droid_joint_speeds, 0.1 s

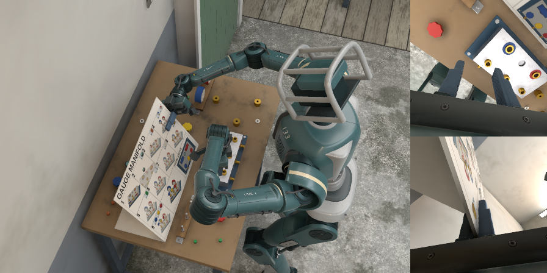R joints 66 28 -80 67 -11 53 -72, 548 23 176, -2 100 0, -87 -2 50, 3. L joints 122 38 -115 129 -73 71 -69, 325 123 173, 0 0 -100, 47 -88 1, 46. Torso joints 386. Base. Camera 80 984 1784, 17 -51 -85, -95 -30 -1

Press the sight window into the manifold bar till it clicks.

[0.00, 0.00, 0.00, 0.00, 0.00, 0.00, 0.00, 1.00, 0.00, 0.00, 0.00, 0.00, 0.00, 0.00, 0.00, 0.59, 0.000, 0.000, 0.000, 0.00]
